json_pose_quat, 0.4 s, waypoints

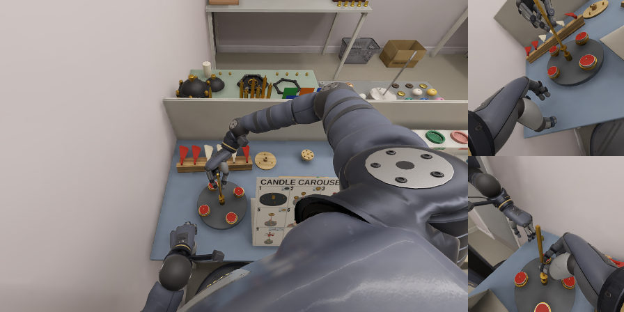R 397 -183 923, -57 25 -78, 35 94 4, 0, tips 16 37 124, 16 55 125, 6 45 62, -10 44 55, -22 42 51. L 308 -12 849, 0 0 -100, -91 42 0, 44, tips 15 -17 125, 24 -76 126, 6 -76 125, -10 -40 66, -22 -39 59. Base. Head -35 55. Camera 109 -42 1575, 46 -33 -82, -58 -81 0
{"right": {"position": [0.397, -0.183, 0.923], "rotation": [0.322, -0.161, -0.930, -0.079], "gripper": 0.000, "thumb": [0.016, 0.037, 0.124], "index": [0.016, 0.055, 0.125], "middle": [0.006, 0.045, 0.062], "ring": [-0.010, 0.044, 0.055], "little": [-0.022, 0.042, 0.051]}, "left": {"position": [0.308, -0.012, 0.849], "rotation": [0.000, 0.538, -0.843, 0.001], "gripper": 0.044, "thumb": [0.015, -0.017, 0.125], "index": [0.024, -0.076, 0.126], "middle": [0.006, -0.076, 0.125], "ring": [-0.010, -0.040, 0.066], "little": [-0.022, -0.039, 0.059]}, "base": [0.000, 0.000, 0.000], "head": [-0.619, 0.966]}

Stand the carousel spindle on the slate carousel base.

{"right": {"position": [0.397, -0.183, 0.920], "thumb": [0.018, 0.051, 0.119], "index": [0.019, 0.041, 0.119], "middle": [0.006, 0.045, 0.063], "little": [-0.021, 0.042, 0.050]}, "left": {"gripper": 0.045, "middle": [0.006, -0.077, 0.125], "little": [-0.021, -0.039, 0.060]}, "head": [-0.617, 0.966]}
